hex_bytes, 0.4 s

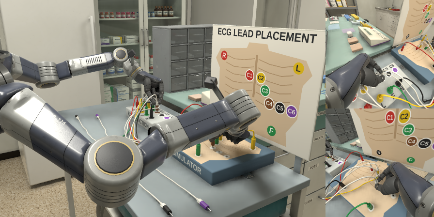R 148 345 790, -43 76 49, 74 -3 68, 0, tips 15 36 125, 16 56 126, 7 45 63, -10 43 56, -22 41 51. L -26 338 1125, 16 80 -58, -96 -1 -27, 0, tips 15 -36 125, 16 -56 126, 7 -45 64, -10 -43 57, -22 -42 52. Base. Camera 422, 0 31 95, 100 1 0

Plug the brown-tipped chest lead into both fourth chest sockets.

7E4802828800800800FEB80783F7DA8117C17D88008008008008008008008008007EC7F982B800800800FFF80E7D67F280E8357E7800800800800800800800800800800800800
